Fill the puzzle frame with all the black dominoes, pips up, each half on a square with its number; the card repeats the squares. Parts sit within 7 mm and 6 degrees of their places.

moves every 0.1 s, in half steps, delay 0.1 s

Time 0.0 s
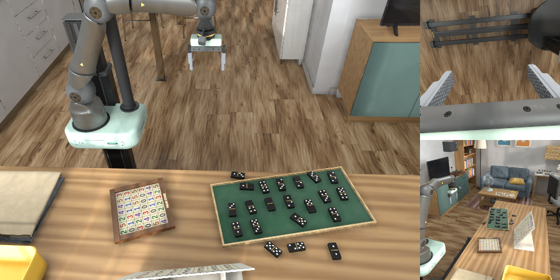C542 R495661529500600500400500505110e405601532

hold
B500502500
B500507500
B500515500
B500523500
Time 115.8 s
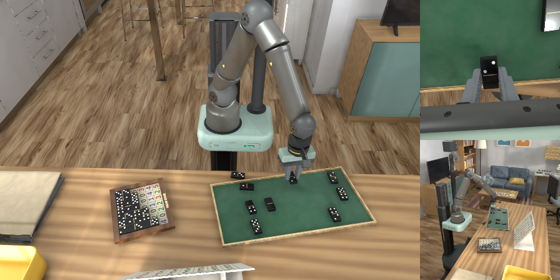C542 R563719440500600500401500483024e533599500

R399498472
R397500473500498500500
R398500475500496500500
R399498472
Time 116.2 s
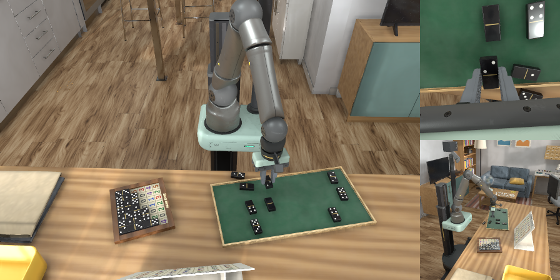C542 R544718435501600500402501481024e527598499

R399500472499496503500
R398500475
R398500475500496500500
R397500473
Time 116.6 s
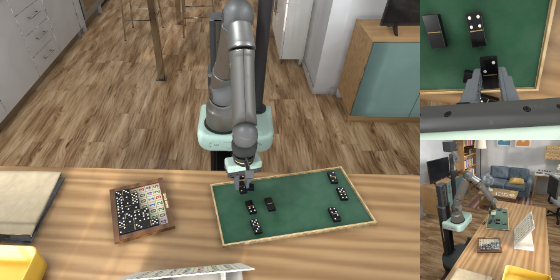C542 R518718428500600500402500478024e519598495

R399500472500498500500
R400500474499496503500e481510472
R400500474499496503500e480512470
R400500474500496500500e471516468
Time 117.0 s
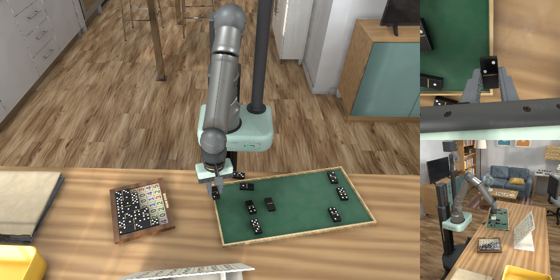C542 R498718423500600500403500476024e515600490

R397500473
R397500473500498500500
R400500474498496501500
R400502474498496501500
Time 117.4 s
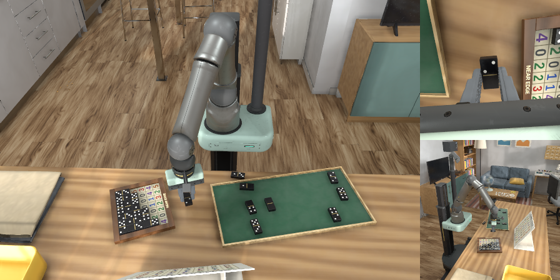C542 R473718417500600500404500473024e505605481

R403504474
R411508476500498500500
R430514481
R452518487
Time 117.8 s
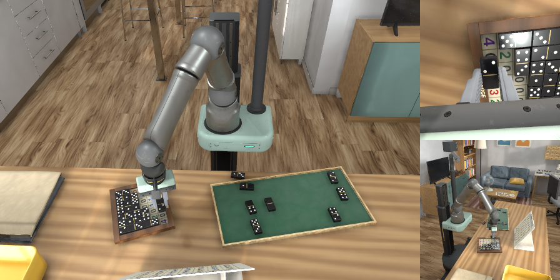C542 R453720412501600500404501471024e496611474

R475512494
hold
R500500500
hold
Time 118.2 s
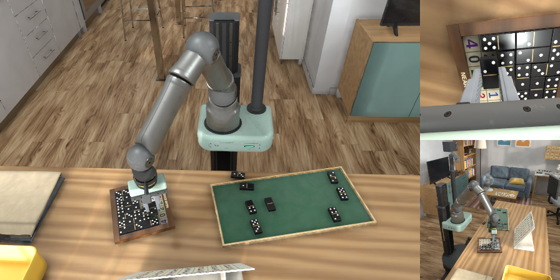C542 R450722411500600500404500471024e494612472

R500502500
R500510500500498500500
R500518500
R498516497
R497510495
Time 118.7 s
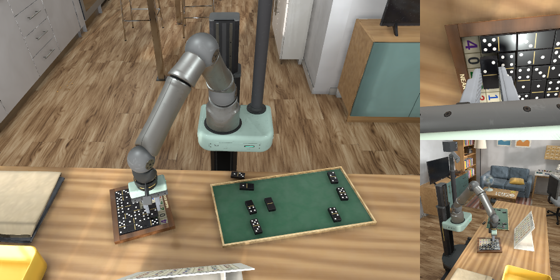C542 R450724411500600500404500470024e493613471

hold
R499500498
hold
hold
R500500500500500500540
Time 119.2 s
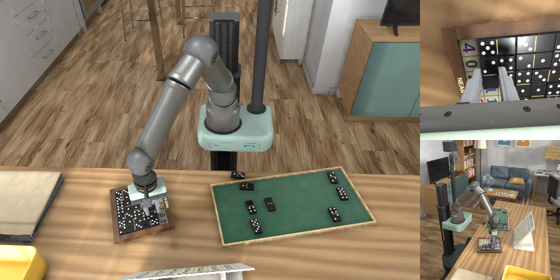C542 R450725410500600500404500470024e493614470

R500500500500500500540
R500500500500500500536
hold
R500498500
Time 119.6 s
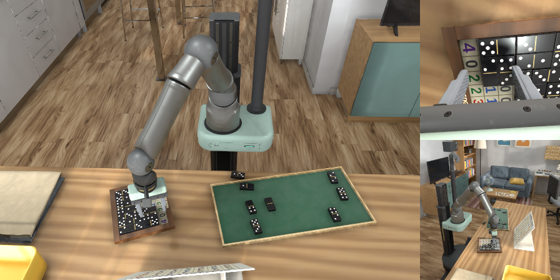C542 R450725410500600500404500470067e493614470

R503482501
R508466502
R536462513500504500500
R566470524501508502500
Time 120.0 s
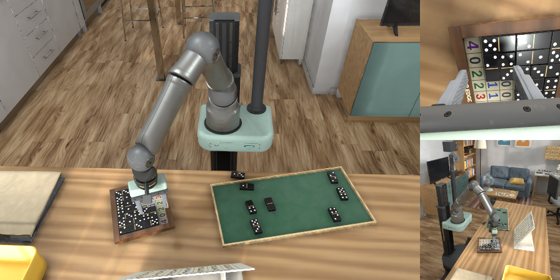C542 R453719411500600500404500472067e496611474

R586482530501510502500
R596494536500512500500
R599498536500512500500
R599498536502514499500
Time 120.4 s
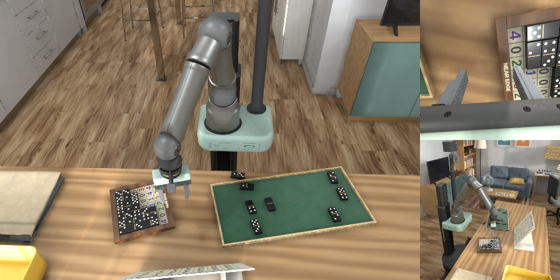C542 R471717418499600500402499479067e503605481

R599500536502516499500
R599500536500516500500
R599500536499514498500
R599500536501514497500
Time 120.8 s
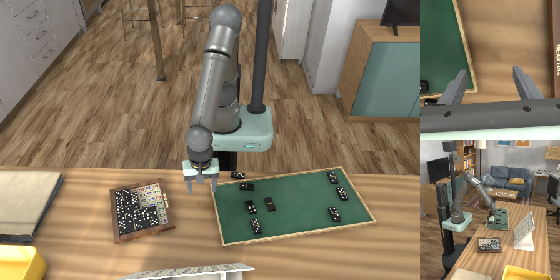C542 R496717426500600499400500492067e513599493

R597500537502516499500e532488534
R599502536500516500500
R598504535500514500500
R587506532502510499500
